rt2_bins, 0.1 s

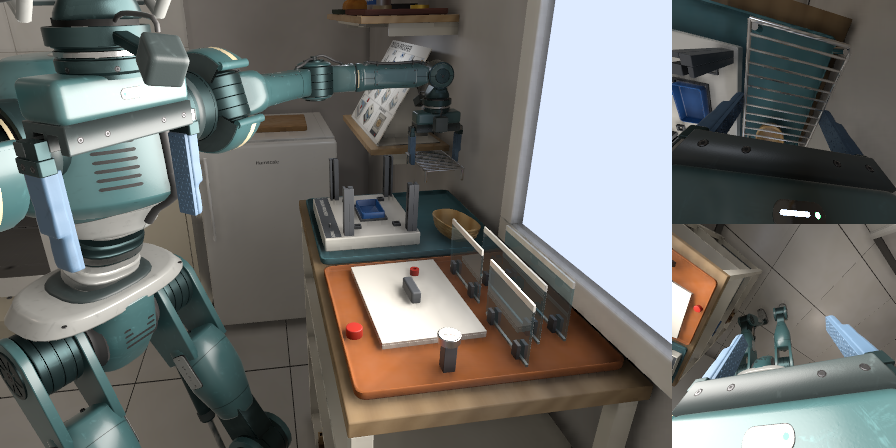R 356 -217 342, 0 0 -100, 0 -100 0, 110. L 289 734 143, 0 1 -100, 79 61 1, 103. Base. Camera 683 -456 501, -46 79 -40, 87 49 -2

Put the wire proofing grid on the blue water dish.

0 128 128 128 128 128 128 0 125 121 144 128 128 128 28 128 128 128
